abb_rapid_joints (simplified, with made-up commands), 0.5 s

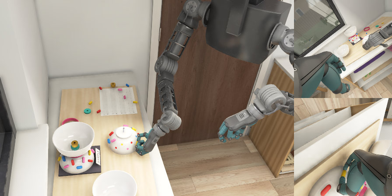R joints 30 9 -52 70 -18 -77 -16, 590 -166 43, 20 -86 -46, 71 45 -54, 11, tips 17 27 106, 18 64 108, 6 43 69, -10 41 61. L joints 32 51 -22 115 66 -79 -2, 518 241 313, 0 0 -100, -77 64 0, 40, tips 15 -19 125, 23 -74 125, 6 -74 125, -10 -40 66. Torso joints 458. Base. Camera 1408 492 1183, -62 -46 -63, -62 78 4
T_ROB_R: MoveAbsJ [30.5,8.8,-52.0,69.7,-17.6,-77.3,-16.2], v10, fine, tool0;
T_ROB_R: g_MoveTo 11.3;
T_ROB_R: Set_thumb [16.6,27.4,106.2];
T_ROB_R: Set_index [17.6,64.2,107.7];
T_ROB_R: Set_middle [6.4,43.4,68.6];
T_ROB_R: Set_ring [-10.0,41.3,60.7];
T_ROB_L: MoveAbsJ [31.7,51.3,-22.4,115.2,66.4,-78.9,-2.3], v10, fine, tool0;
T_ROB_L: g_MoveTo 40.1;
T_ROB_L: Set_thumb [14.7,-19.2,124.6];
T_ROB_L: Set_index [23.3,-74.1,125.4];
T_ROB_L: Set_middle [6.1,-74.5,124.8];
T_ROB_L: Set_ring [-10.2,-40.3,66.2];
Set_torso [457.9];
Set_base [0.0,0.0,0.0];

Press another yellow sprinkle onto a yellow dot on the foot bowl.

T_ROB_R: MoveAbsJ [30.5,8.2,-52.2,69.8,-17.8,-78.1,-16.0], v10, fine, tool0;
T_ROB_R: g_MoveTo 16.6;
T_ROB_R: Set_thumb [16.0,22.8,107.0];
T_ROB_R: Set_index [17.0,68.3,107.9];
T_ROB_R: Set_middle [6.4,43.4,68.5];
T_ROB_R: Set_ring [-9.9,41.3,61.2];
T_ROB_L: MoveAbsJ [31.8,51.3,-22.4,115.2,66.4,-79.0,-2.3], v10, fine, tool0;
T_ROB_L: g_MoveTo 39.8;
T_ROB_L: Set_thumb [14.7,-19.5,123.9];
T_ROB_L: Set_index [23.3,-74.3,125.5];
T_ROB_L: Set_middle [6.0,-74.7,124.9];
T_ROB_L: Set_ring [-10.3,-40.3,65.7];
Set_base [0.0,0.1,0.0];
